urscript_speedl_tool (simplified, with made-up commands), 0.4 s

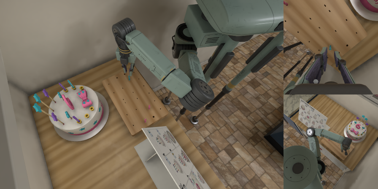R -64 611 470, -1 100 -1, -97 0 23, 21. Base. Camera 1591, 1 88 47, 100 -1 0

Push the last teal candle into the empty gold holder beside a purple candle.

speedl(in_tool([-0.006, -0.002, 0.009, 0.01, 0.00, 0.00]), a=5)
rq_move(211)
set_base([0.000, 0.000, 0.000])
